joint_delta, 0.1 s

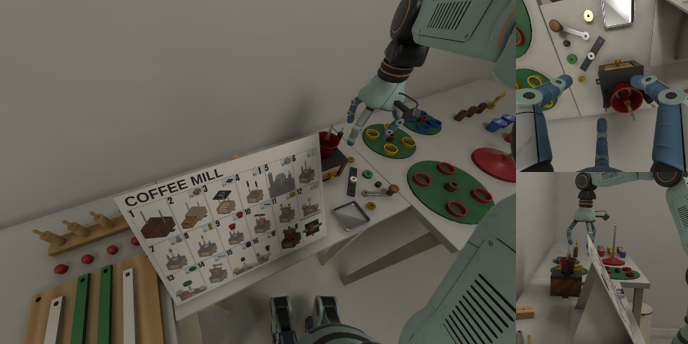R joints 10 9 84 2 77 -84, 463 -77 206, 0 0 -100, 28 96 0, 94, tips 0 -56 147, 47 27 147, -47 27 147. Torso joints 195. Camera 51 209 557, 61 0 -79, -1 -100 0

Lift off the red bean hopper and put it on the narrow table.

R449528456496517503492t500501501i495497500m504498500
